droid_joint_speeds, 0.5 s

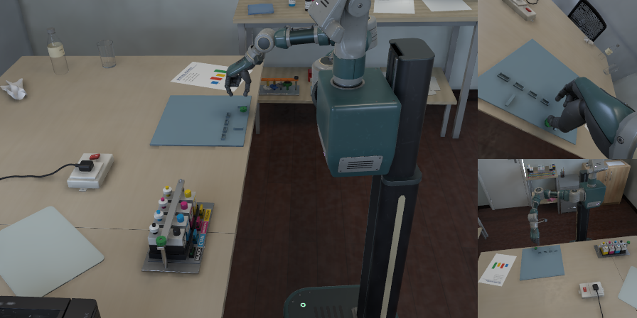R joints 88 119 -97 104 95 -44 -10, 315 -578 857, 0 0 -100, 99 -14 0, 21, tips 15 21 125, 15 72 125, 6 44 74, -10 40 66, -21 39 60. Torso joints 602. Base. Camera 311 1151 1768, 1 -82 -57, -100 3 -5

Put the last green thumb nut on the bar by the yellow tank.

[0.07, -0.06, -0.36, -0.26, 0.22, 0.26, -0.37, 0.78, 0.000, 0.000, 0.000, 0.000, 0.000, 0.000, 0.000, 0.000, 0.000, 0.000, 0.000, 0.000, 0.000, 0.000, 0.000, 0.001, 0.000, 0.000, 0.000]
